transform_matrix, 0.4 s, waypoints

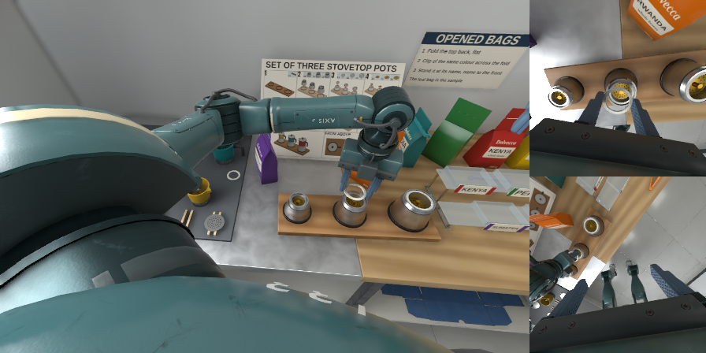R 478 -55 376, 0 0 -100, 0 -100 0, 110. L 487 155 117, 1 0 -100, 38 -92 1, 49. Base. Head 45 47. Camera 86 56 537, 48 48 -73, 71 -71 0
right matrix: 1.000 0.000 0.000 0.478 0.000 -1.000 -0.001 -0.055 0.000 0.001 -1.000 0.376; gripper: 0.110
left matrix: 0.924 0.381 0.010 0.487 0.381 -0.924 -0.002 0.155 0.009 0.005 -1.000 0.117; gripper: 0.049
base: 0.000 0.000 0.000
head: 0.786 0.819

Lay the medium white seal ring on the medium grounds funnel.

right matrix: 1.000 0.000 0.000 0.478 0.000 -1.000 0.000 -0.054 0.000 0.000 -1.000 0.376
left matrix: 0.924 0.382 0.015 0.491 0.382 -0.924 -0.004 0.147 0.012 0.009 -1.000 0.108; gripper: 0.044
